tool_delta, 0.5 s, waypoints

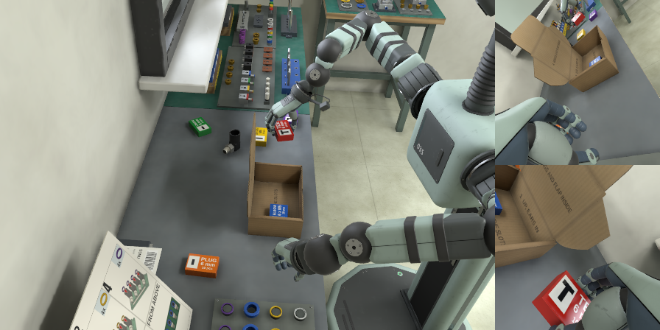R 129 821 1110, -1 100 0, -97 -1 -25, 45, tips 13 7 104, 18 65 105, 3 64 105, -11 63 102. L 122 807 588, 1 100 1, 45 0 -89, 24, tips 13 -21 104, 17 -58 105, 4 -58 105, -10 -58 102. Base. Camera 936, 2 66 76, 100 -3 0

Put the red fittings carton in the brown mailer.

R623542499500502524485t499513499i500494499m500496499r500498500 L500501500500500500501t500500500i500500500m500501500r500501500 B501500500
